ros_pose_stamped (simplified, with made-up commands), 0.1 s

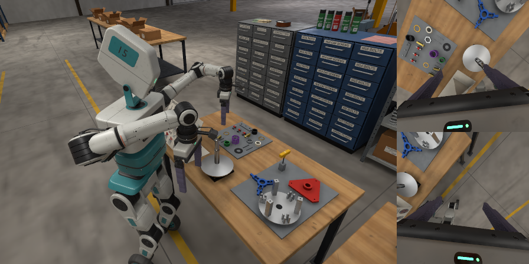R 447 -242 1184, 0 0 -100, 0 -100 0, 128. L 410 322 1111, 0 0 -100, 15 -99 0, 128. Base. Camera 732 -794 1789, -34 76 -56, 93 38 -5
right_pose: {position: {x: 0.4474, y: -0.2416, z: 1.1837}, orientation: {x: 1.000, y: 0.000, z: -0.002, w: 0.000}}
right_gripper: {position: 0.1280}
left_pose: {position: {x: 0.4098, y: 0.3224, z: 1.1115}, orientation: {x: 0.997, y: 0.074, z: 0.000, w: 0.002}}
left_gripper: {position: 0.1280}
base: {forward: 0.0000, left: 0.0000, turn_left: 0.000}

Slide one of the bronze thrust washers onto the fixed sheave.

right_pose: {position: {x: 0.4466, y: -0.2415, z: 1.1842}, orientation: {x: 1.000, y: 0.000, z: 0.000, w: 0.000}}
left_pose: {position: {x: 0.4092, y: 0.3225, z: 1.1121}, orientation: {x: 0.997, y: 0.074, z: 0.000, w: 0.001}}
base: {forward: 0.0289, left: 0.0006, turn_left: 0.042}
